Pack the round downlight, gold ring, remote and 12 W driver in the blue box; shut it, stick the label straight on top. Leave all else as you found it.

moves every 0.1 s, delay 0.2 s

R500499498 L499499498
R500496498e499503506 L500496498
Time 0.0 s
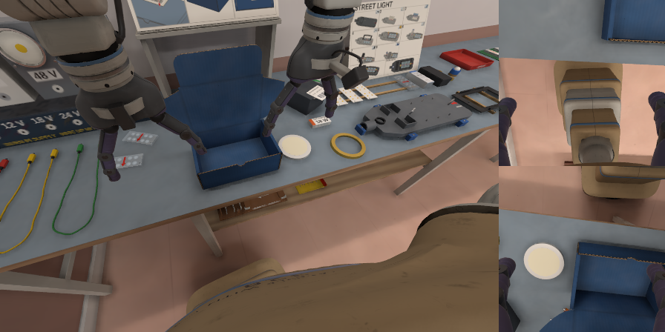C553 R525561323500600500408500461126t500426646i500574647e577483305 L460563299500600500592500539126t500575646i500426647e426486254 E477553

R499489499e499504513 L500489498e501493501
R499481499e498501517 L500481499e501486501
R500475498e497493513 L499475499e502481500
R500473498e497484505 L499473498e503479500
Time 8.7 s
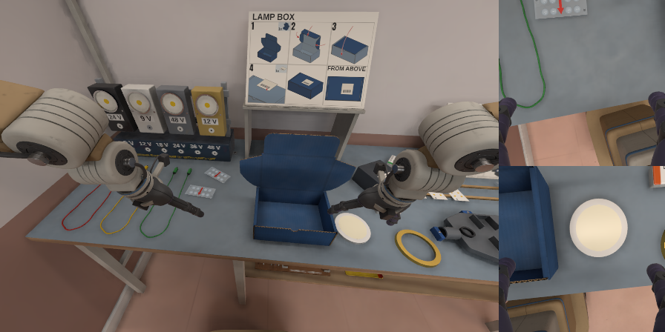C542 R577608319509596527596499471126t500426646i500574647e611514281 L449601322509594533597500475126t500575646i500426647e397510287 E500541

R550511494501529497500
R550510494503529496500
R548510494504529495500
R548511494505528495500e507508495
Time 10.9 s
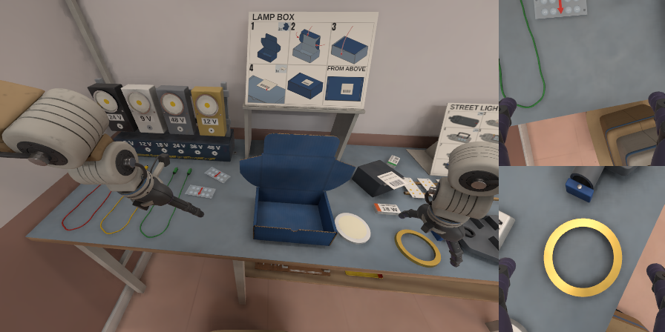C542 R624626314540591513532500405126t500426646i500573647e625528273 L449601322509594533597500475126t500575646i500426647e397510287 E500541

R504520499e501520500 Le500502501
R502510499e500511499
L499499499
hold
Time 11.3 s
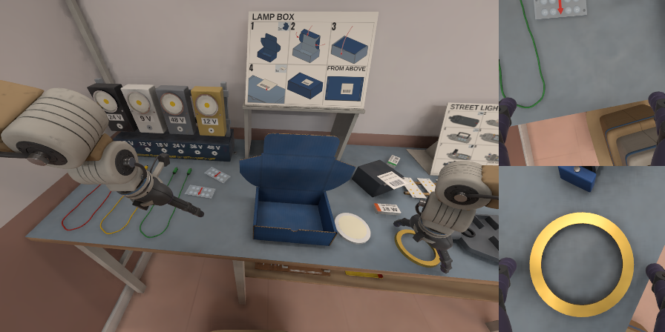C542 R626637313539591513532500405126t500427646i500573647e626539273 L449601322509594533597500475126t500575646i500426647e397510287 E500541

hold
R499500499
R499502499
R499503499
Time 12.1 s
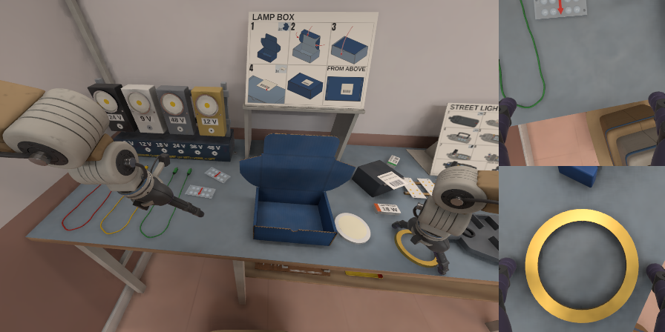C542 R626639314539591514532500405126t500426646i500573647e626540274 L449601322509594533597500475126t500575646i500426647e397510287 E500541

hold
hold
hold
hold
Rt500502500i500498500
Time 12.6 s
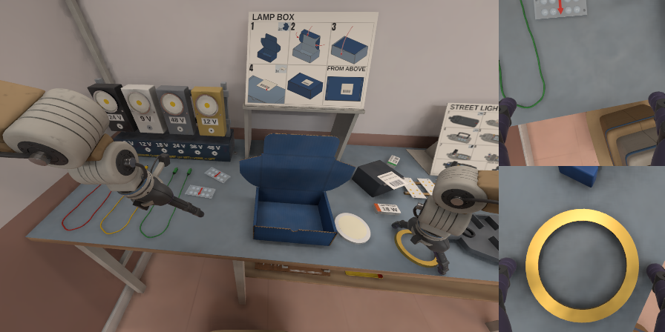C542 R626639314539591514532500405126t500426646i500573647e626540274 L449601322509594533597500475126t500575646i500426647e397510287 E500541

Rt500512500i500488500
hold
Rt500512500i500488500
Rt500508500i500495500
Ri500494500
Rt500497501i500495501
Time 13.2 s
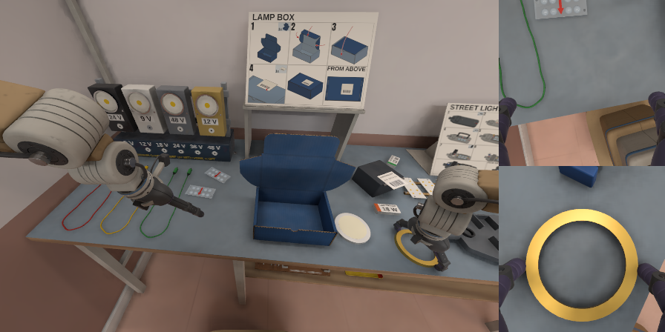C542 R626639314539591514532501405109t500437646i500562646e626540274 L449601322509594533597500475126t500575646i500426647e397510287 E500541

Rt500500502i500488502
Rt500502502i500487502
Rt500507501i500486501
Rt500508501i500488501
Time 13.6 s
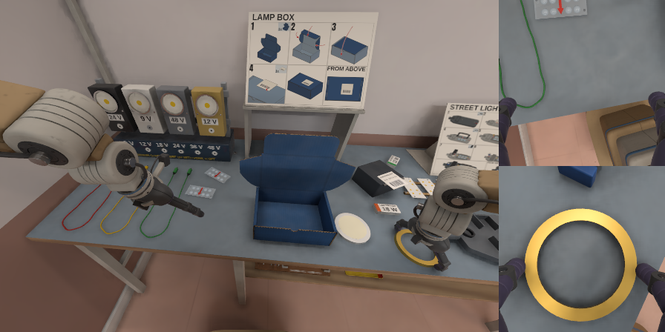C542 R626639314539591514532500405108t500436647i500561646e626540274 L449601322509594533597500475126t500575646i500426647e397510287 E500541

Rt500509501
Rt500508501i500488501
hold
R500495499
R500489499
R498483499
R497479498
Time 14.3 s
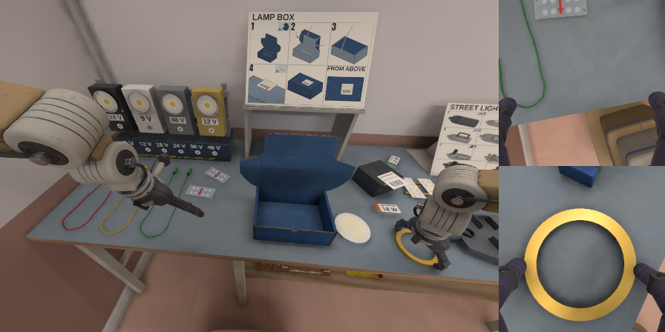C542 R626638314539591514532500405106t500437646i500559646e626540273 L449602322509594533597500475126t500575646i500426647e397510287 E500541

R492470497
R485460495e496479502
R474458497498493500500e491471506
R462464500496482502500e485466509
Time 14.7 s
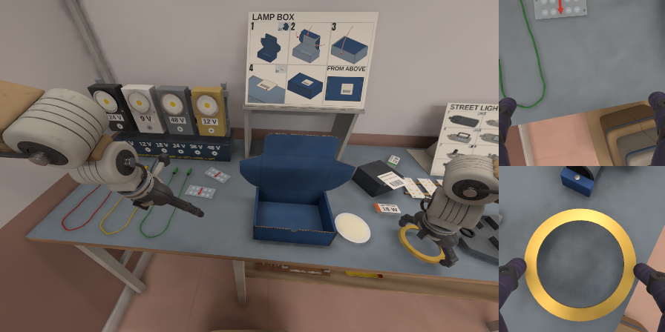C542 R625629313539591514532501405106t500437646i500559646e627536272 L449601322509594533597500475126t500575646i500426647e397510287 E500541

R454474503494475503500e485472510
R449480505494471504500e483481512
R447484506495469504500e484486512
R446485507496467504500e483488512
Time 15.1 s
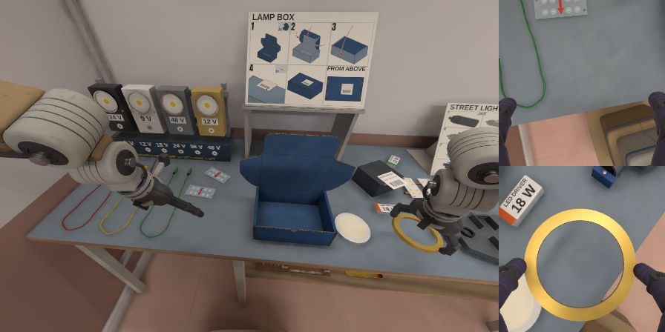C542 R610615313533593518552498415106t500437646i500559646e623523274 L449602322509594533597500475126t500575646i500426647e397510287 E500541

R445486506496467504500e482489512
R445485506498467503500
R448485506500469503500
R447485506501468503500
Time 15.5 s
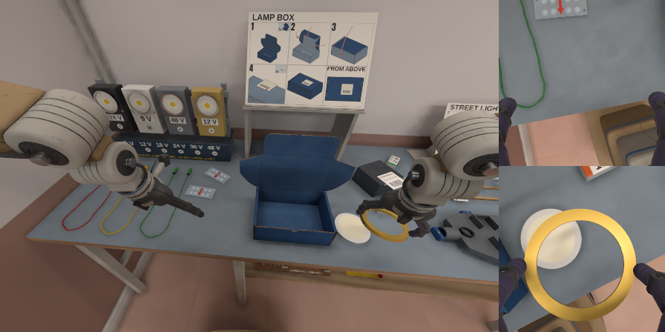C542 R587609317518595524586497448106t500437646i500559646e616518279 L449602322509594533597500475126t500575646i500426647e397510287 E500541

R447486506502468502500
R449486506503469501500
R457488505503474501500
R467490503503480501500
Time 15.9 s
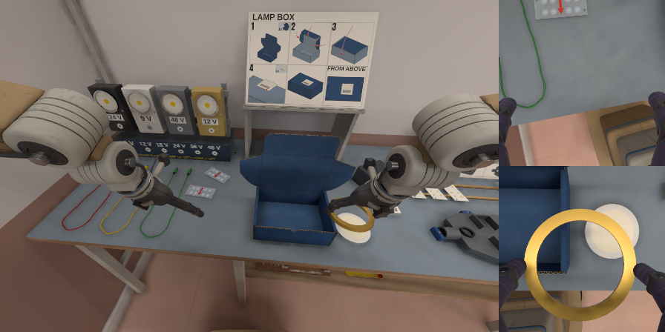C542 R565603320503595531600499493106t500437646i500559646e608514283 L449601322509594533597500475126t500575646i500426647e398510287 E500541

R481494502502488501500
R493497500
hold
R500499499501500501500
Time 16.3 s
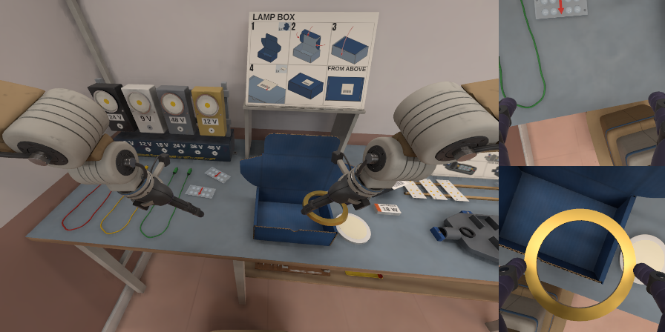C542 R550599322493594533597499524106t500437646i500559646e602512286 L449602322509594533597500475126t500575646i500426647e398510287 E500541

hold
hold
hold
hold
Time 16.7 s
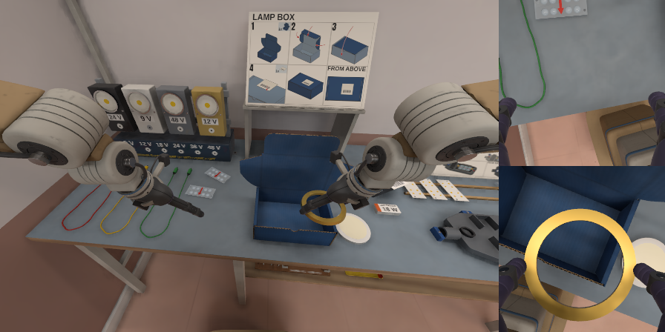C542 R549600322491594534597500525106t500437646i500559646e603513286 L449601322509594533597500475126t500575646i500426647e398510287 E500541

hold
R502499498
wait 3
B500498499
B500488494
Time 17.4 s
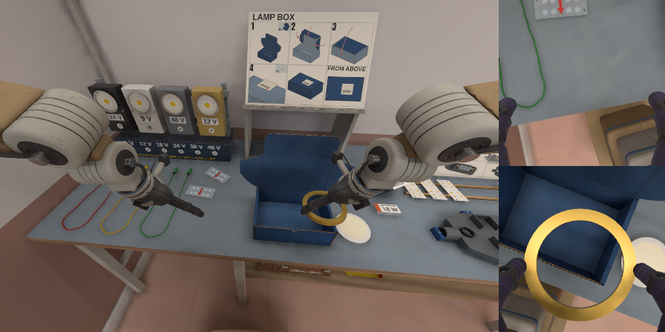C542 R550600322491594534597500525106t500437646i500559646e603513286 L449601322509594533597500475126t500575646i500426647e398510287 E500541

B499473487
B499460482
B499454479
B498456479
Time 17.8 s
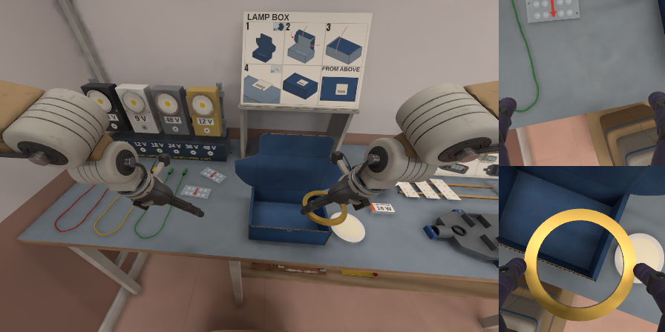C542 R551599322492594534597499525106t500437646i500559646e606513285 L450602322509594533597499475126t500575646i500426647e400510287 E500541

B499466483
B500481491
hold
hold
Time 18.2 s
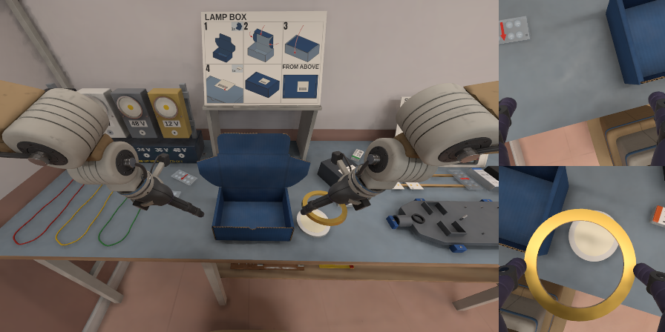C542 R549600322491594534597501525106t500437646i500559646e601513286 L449601322508594533597501475126t500575646i500426647e395510287 E500541

hold
hold
hold
hold
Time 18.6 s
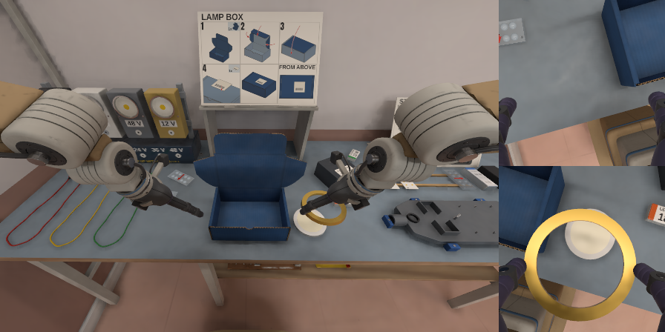C542 R550599322492594534597500525106t500437646i500559646e604513286 L449602322509594533597500475126t500575646i500426647e398510287 E500541

Ri500487502
hold
hold
R488501501501498500500
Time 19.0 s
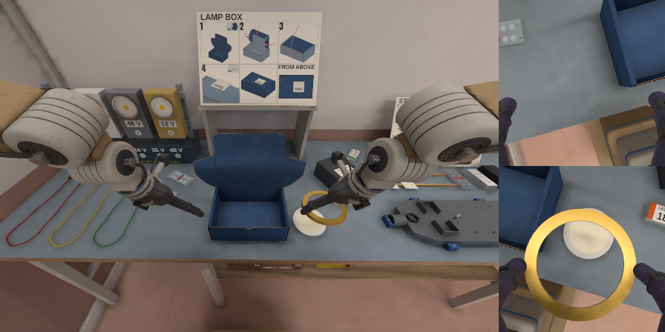C542 R550600322491594534597500525106t500437646i500559646e603513286 L449601322509594533597500475126t500575646i500426647e398510287 E500541

R474503505501496501500
R459505509501495501500
R448507511502493501500
R442509512503492501500
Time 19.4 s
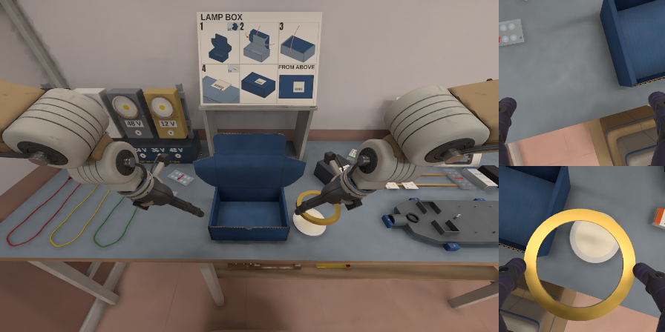C542 R545601323490593534596500527106t500437646i500559647e599514289 L449601322509594533597500475126t500575646i500426647e397510287 E500541

R439509512503491501500
R440508512503491502500e450510510
R443508512504492502500
R456506509503494502500
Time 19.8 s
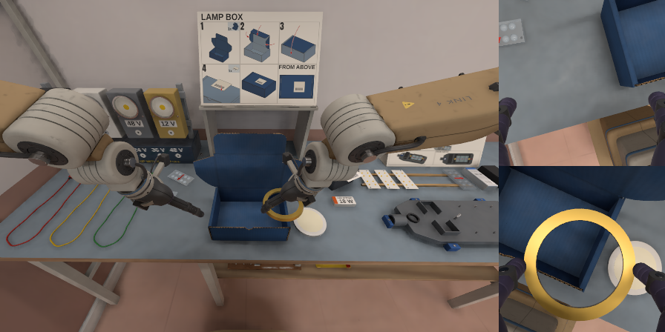C542 R517605330485592535592500540106t500437646i500559647e573518297 L449602322509594533597500475126t500575646i500426647e398510287 E500541

R469504506502495501500
R484501503502497501500
hold
hold
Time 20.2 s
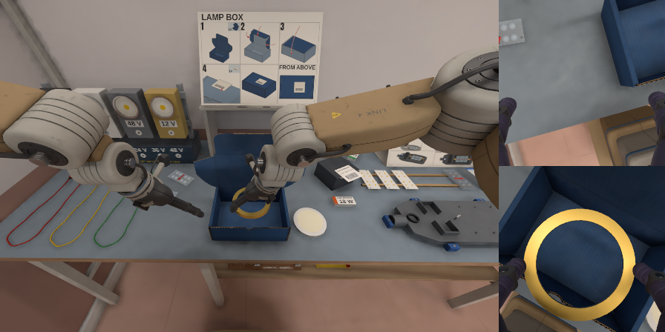C542 R501608333481591536588500547106t500437646i500559647e562521298 L449602322509594533597500475126t500575646i500426647e398510287 E500541

hold
hold
hold
hold
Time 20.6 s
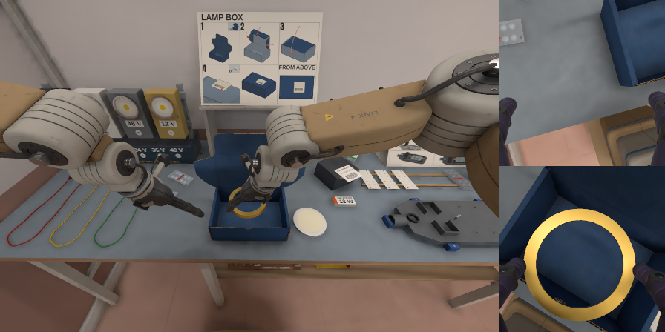C542 R499609334480591537588500547106t500437646i500559647e561522298 L449602322509594533597500475126t500575646i500426647e398510287 E500541

R502498499
hold
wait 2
R501506506
R502516512
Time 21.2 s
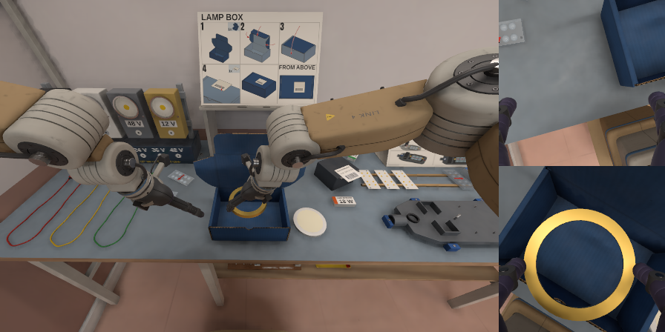C542 R500608334480591537588500547106t500437646i500559647e562522298 L449602322509594533597500475126t500575646i500426647e398510287 E500541

R502528512
R501536509
R501540504
R502539501
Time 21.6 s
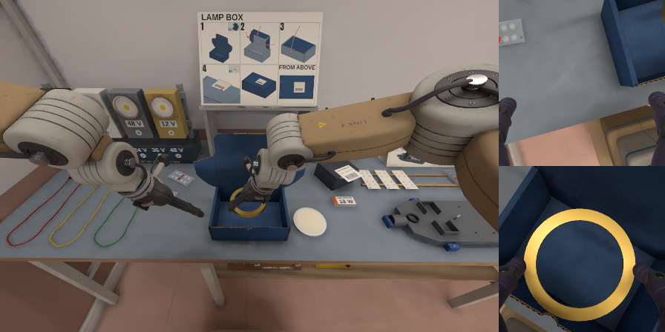C542 R500616338480591537588500547106t500437646i500559647e561527299 L449602322509594533597500475126t500575646i500426647e398510287 E500541

R502530499
R501522498
R501516498
R501513498
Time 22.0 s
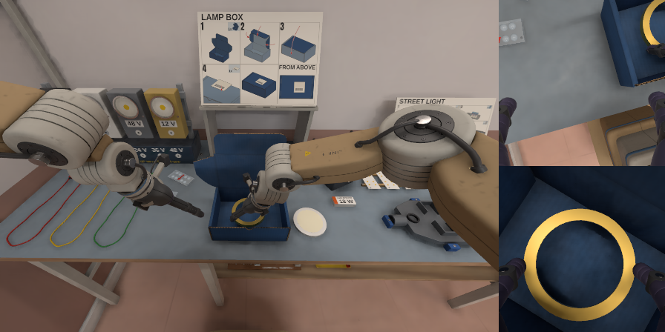C542 R500632340480591537588500548106t500437646i500559647e558539300 L449602322509594533597500475126t500575646i500426647e398510287 E500541

R501508499
hold
hold
hold
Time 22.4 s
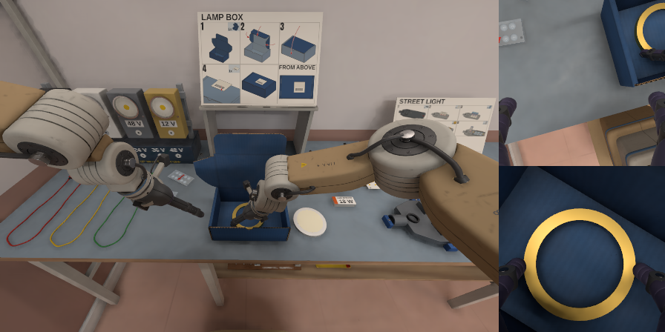C542 R500638340480591537588500547106t500437646i500559647e557543300 L449602322509594533597500475126t500575646i500426647e398510287 E500541

R501499499500500500500
hold
Rt500507501
hold
Rt500504501i500493501
Rt500501500i500499500
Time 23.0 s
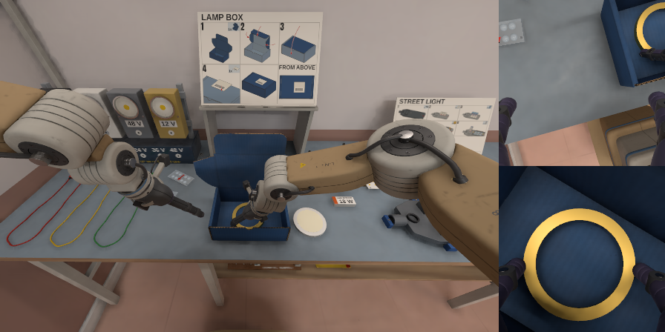C542 R500638340481591538588499547109t500434646i500560647e557543300 L449602322509594533597500475126t500575646i500426647e398510287 E500541

Rt500498500i500502500
Rt500496500i500504500
Rt500493500i500509500
Rt500495500i500510500
Rt500499500
R501498499i500502500
Ri500499500
hold
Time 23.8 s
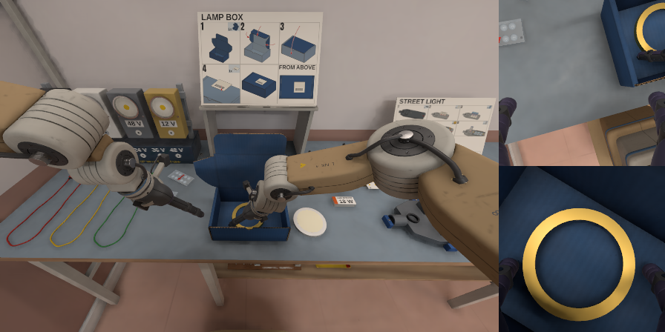C542 R500638340481591537588499547123t500430646i500570647e557543300 L449602322509594533597500475126t500575646i500426647e398510287 E500541

hold
R501484499
R501468499
R502452499
R507443498500499500500i500501500
R523445496499497500500
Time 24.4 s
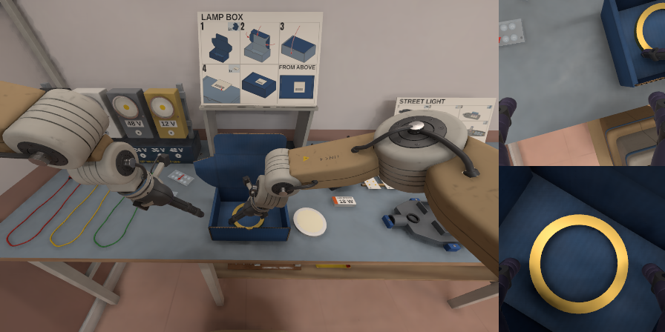C542 R500629340480591538588499547122t500430646i500569647e559535300 L449602322509594533597500475126t500575646i500426647e398510287 E500541

R541456493499495500500t500498500i500502500
R556466492499493500500
R561479491499491500500t500497500i500502500
R563493490499491500500
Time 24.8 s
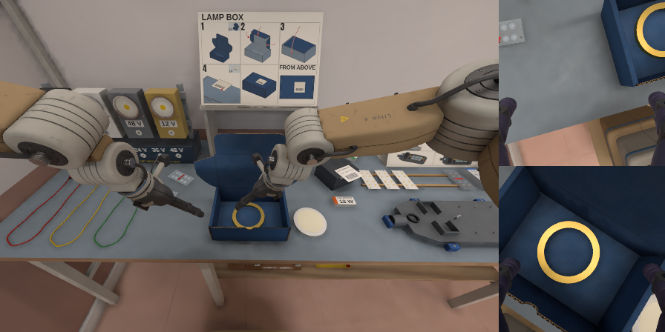C542 R509609338479590537586500551123t500430646i500570647e572522298 L450602322509594533597500475126t500575646i500426647e398510287 E500541

R564507490499491500500t500498500i500502500
R562520490500492500500
R556527491500493500500e547520478
R544526492500494500500e532515482
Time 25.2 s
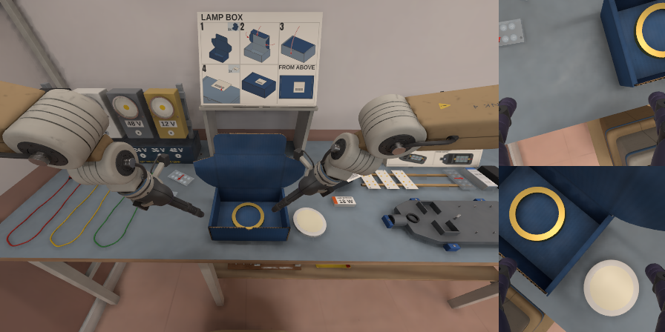C542 R539607334473590533578500563126t500427646i500573646e606522288 L449602322509594533597500475126t500575646i500426647e398510287 E500541

R531520494500496499500e520513488
R516510496500498499500
hold
R500499499
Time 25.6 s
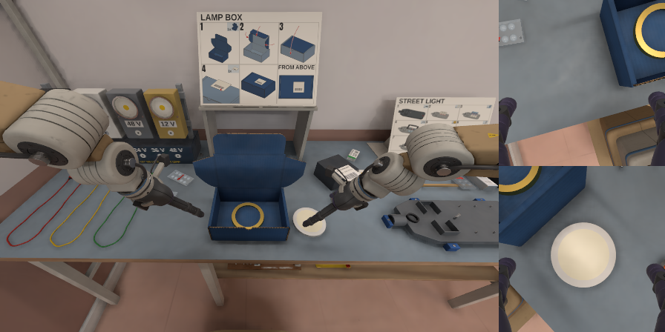C542 R554617332471590531573500568126t500426646i500573646e615527283 L449602322509594533597500475126t500575646i500426647e397510287 E500541

hold
R499500500
R497507501
R495516503t500502501i500498501
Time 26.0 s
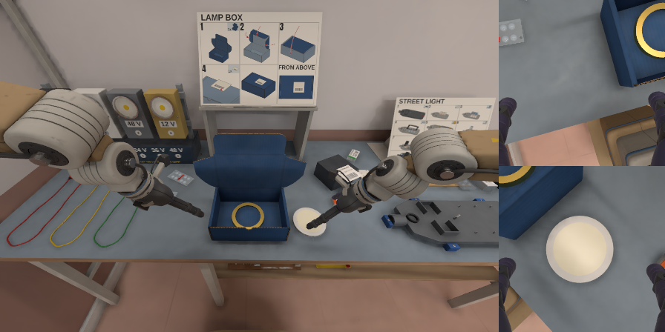C542 R556618332471591531573500569126t500426646i500573646e616528282 L449602322509594533597500475126t500575646i500426647e398510287 E500541

R493524505t500501500i500499500
R492529505t500501500
R493528504
R495524503
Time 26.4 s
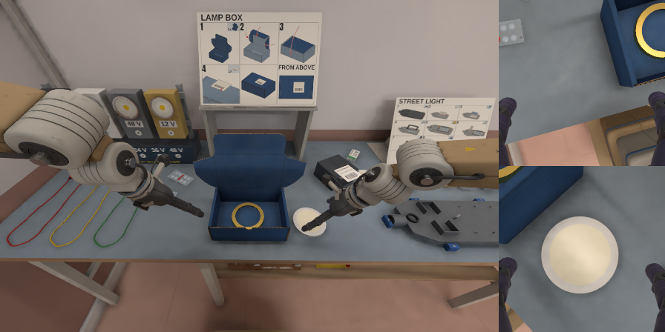C542 R553626333471591531573500569126t500427646i500572647e614532285 L449602322509594533597500475126t500575646i500426647e398510287 E500541

R497521502
R498517501
R499509500
hold
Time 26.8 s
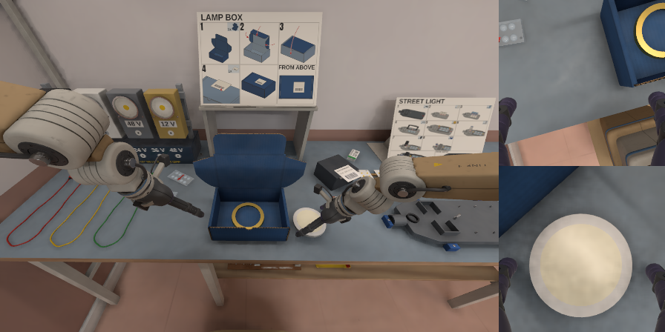C542 R551638335471591531573500569126t500427646i500572646e609541289 L449602322509594533597500475126t500575646i500426647e398510287 E500541

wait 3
R499499499
R498499499
hold
hold
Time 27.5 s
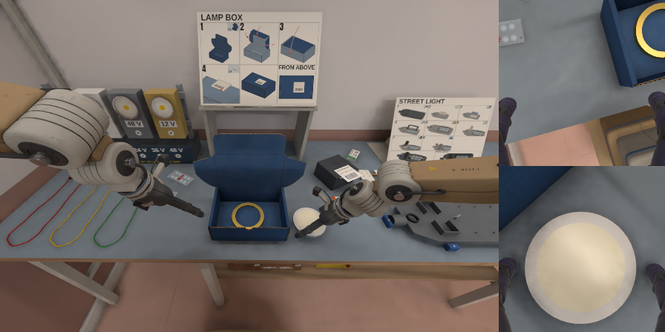C542 R551639335471591531573500569126t500427646i500572646e609542289 L449602322509594533597500475126t500575646i500426647e398510287 E500541

R500498499
hold
Rt500512500i500488500
hold
Rt500511500i500488500
Rt500508500i500496500
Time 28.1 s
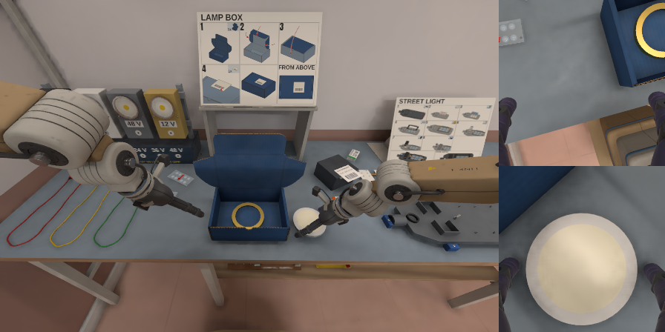C542 R551639335471591531573500569111t500435646i500563647e609542289 L449602322509594533597500475126t500575646i500426647e398510287 E500541

R500499499500500500500t500502501i500497501
Rt500501502i500489502
Rt500506503i500480502
Rt500510502i500477501
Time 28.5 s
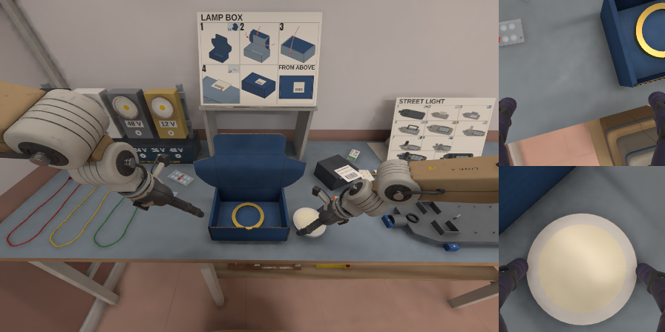C542 R551639335471591531573500569105t500439646i500561647e609542289 L449602322509594533597500475126t500575646i500426647e398510287 E500541

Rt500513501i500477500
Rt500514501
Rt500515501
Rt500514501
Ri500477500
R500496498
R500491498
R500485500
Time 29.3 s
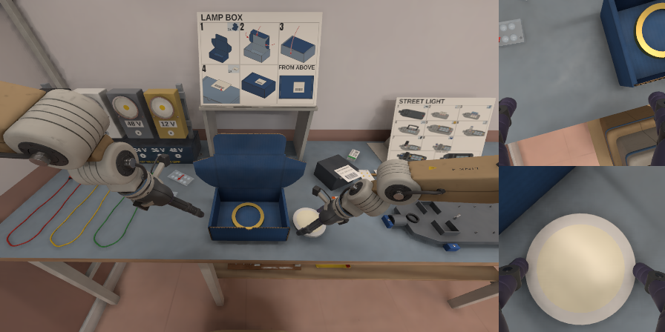C542 R551639335471591531573500569102t500439647i500558647e609542289 L449602322509594533597500475126t500575646i500426647e398510287 E500541

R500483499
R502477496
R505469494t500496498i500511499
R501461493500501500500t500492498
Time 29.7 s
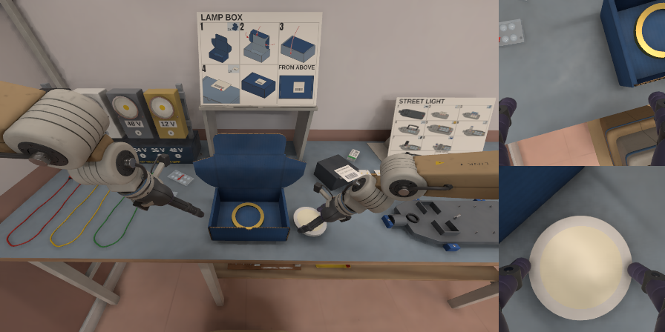C542 R551633335471591531573500569074t500450648i500540647e611537287 L449602322509594533597500475126t500575646i500426647e398510287 E500541

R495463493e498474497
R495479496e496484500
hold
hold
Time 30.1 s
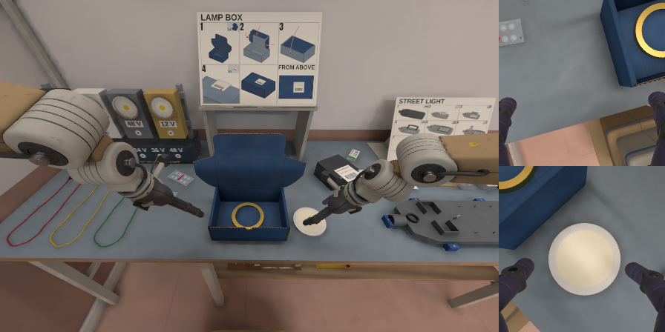C542 R551618333471590532573500568094t500444646i500554647e613528285 L449602322509594533597500475126t500575646i500426647e397510287 E500541

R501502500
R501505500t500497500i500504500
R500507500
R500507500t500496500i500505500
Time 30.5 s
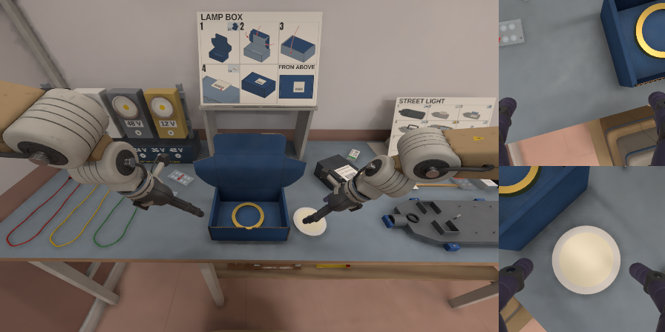C542 R551619333471591531573500568095t500443646i500556646e612528285 L449602322509594533597500475126t500575646i500426647e398510287 E500541

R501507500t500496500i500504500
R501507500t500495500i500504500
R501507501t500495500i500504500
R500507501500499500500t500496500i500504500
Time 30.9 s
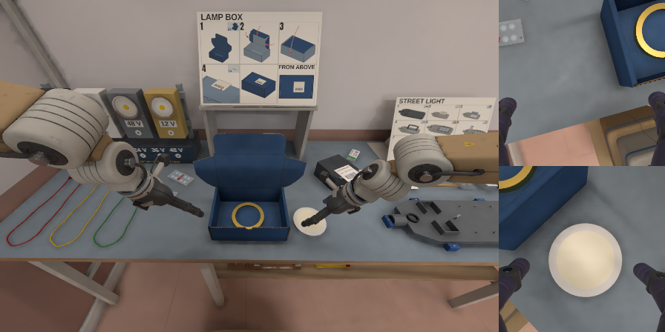C542 R552622333471591531573500568104t500439646i500560647e612531286 L449602322509594533597500475126t500575646i500426647e398510287 E500541

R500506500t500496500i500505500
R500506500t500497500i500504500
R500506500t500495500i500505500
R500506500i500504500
